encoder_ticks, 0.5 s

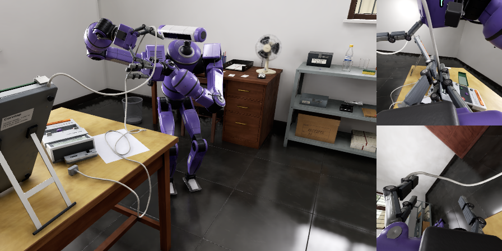R joints -11 112 71 85 153 -53 24, 661 -287 1213, 58 76 -29, 11 -43 -90, 108. L joints 99 8 -45 110 0 -56 66, 534 -378 1104, 56 -82 10, -79 -49 37, 2. Torso joints 253. Camera 1815 -474 1376, -88 26 -40, 28 96 1
1924,3321,2855,3012,3785,1447,2325,108,3176,2134,1541,3299,2053,1412,2804,2,253

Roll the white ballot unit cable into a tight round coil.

1927,3279,2851,3041,3874,1385,2290,108,3174,2157,1477,3226,1926,1584,2754,0,253
